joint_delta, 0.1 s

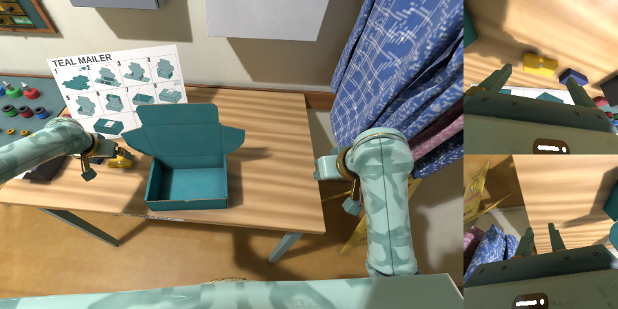R joints 3 10 -2 132 63 -141 62, 378 -259 973, 37 0 -93, -1 100 0, 31. L joints 51 52 -71 79 73 -62 48, 530 375 871, 34 0 -94, 1 100 1, 110. Torso joints 429. Base. Camera 110 -4 1455, 58 -3 -82, -5 -100 0

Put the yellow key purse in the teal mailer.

R501500500498500501499500 L497467500443497522468500 B500500500
